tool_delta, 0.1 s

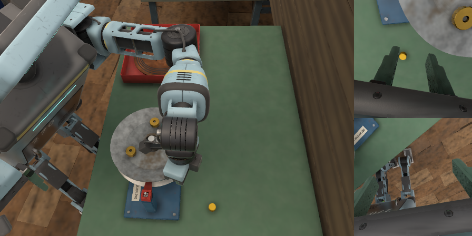R -329 527 144, 0 100 0, -49 0 -87, 110. L -23 707 289, 0 100 0, 38 0 93, 40. Base. Camera 882, -5 84 55, 100 6 0

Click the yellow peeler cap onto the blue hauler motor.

R500500500 L445493531500499450500
